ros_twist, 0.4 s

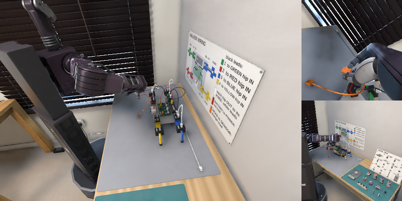R 253 -342 163, 18 6 -98, 59 79 15, 4, tips 14 28 105, 14 51 106, 6 38 53, -8 36 47, -18 35 42. Base. Camera -259 -829 646, 64 49 -60, 56 -82 -8

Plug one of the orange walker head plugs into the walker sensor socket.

twist: {linear: {x: 0.044, y: -0.125, z: -0.031}, angular: {x: -0.53, y: -0.17, z: -0.31}}
gripper: {position: 0.000}
thumb: {thumb_x: 0.000, thumb_y: 0.000, thumb_z: 0.000}
index: {index_x: 0.000, index_y: 0.000, index_z: 0.000}
middle: {middle_x: 0.000, middle_y: 0.000, middle_z: 0.000}
ring: {ring_x: 0.000, ring_y: 0.000, ring_z: 0.000}
little: {little_x: 0.000, little_y: 0.000, little_z: 0.000}
cmd_vel: {linear: {x: 0.000, y: 0.000}, angular: {z: 0.000}}
